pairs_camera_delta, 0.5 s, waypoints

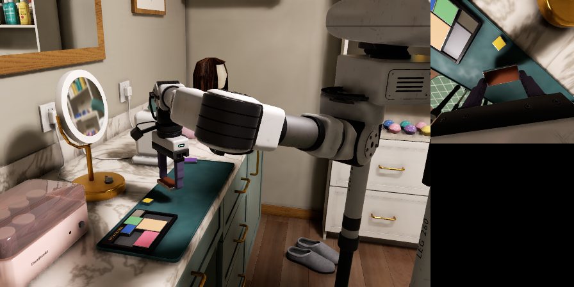R -117 92 965, -1 95 31, -60 -25 76, 71. Camera 444, 1 -95 -30

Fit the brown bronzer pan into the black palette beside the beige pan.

position x=-15 y=+32 z=-89 rotation rx=-0.2 ry=-30.0 rz=-9.8 grip=-2
